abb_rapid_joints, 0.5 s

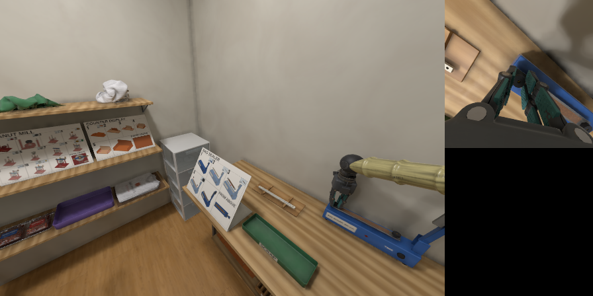R joints 111 26 51 76 115 66 36, 913 -179 109, 5 -2 -100, 4 -100 2, 21. Torso joints 606. Camera 131 44 687, 78 45 -43, 50 -87 0
MoveAbsJ [111.2,26.1,50.7,76.1,114.9,66.4,36.5], vmax, fine, tool0;
g_MoveTo 21.2;
Set_torso [606.1];

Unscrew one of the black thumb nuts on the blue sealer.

MoveAbsJ [108.0,28.0,57.0,76.0,109.5,70.4,-21.8], vmax, fine, tool0;
g_MoveTo 15.6;
